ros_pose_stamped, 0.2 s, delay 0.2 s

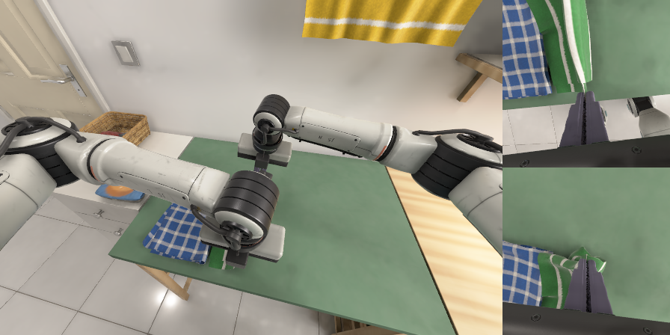R 547 -24 907, 25 7 -97, -18 -98 -11, 2. L 306 27 907, 14 9 -99, -20 -97 -11, 2. Base. Head 0 45. Camera 151 0 1339, 71 0 -71, 0 -100 0
right_pose: {position: {x: 0.5469, y: -0.0235, z: 0.9068}, orientation: {x: -0.986, y: 0.098, z: -0.124, w: 0.045}}
right_gripper: {position: 0.0022}
left_pose: {position: {x: 0.3057, y: 0.0267, z: 0.9068}, orientation: {x: -0.991, y: 0.105, z: -0.064, w: 0.051}}
left_gripper: {position: 0.0024}
base: {forward: 0.0000, left: 0.0000, turn_left: 0.000}
head: {pan: 0.001, tilt: 0.784}

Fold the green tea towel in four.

right_pose: {position: {x: 0.5386, y: -0.0632, z: 0.8711}, orientation: {x: -0.988, y: 0.099, z: -0.102, w: 0.062}}
right_gripper: {position: 0.0014}
left_pose: {position: {x: 0.2981, y: -0.0122, z: 0.8704}, orientation: {x: -0.991, y: 0.107, z: -0.045, w: 0.065}}
left_gripper: {position: 0.0003}
base: {forward: -0.0001, left: 0.0000, turn_left: 0.000}
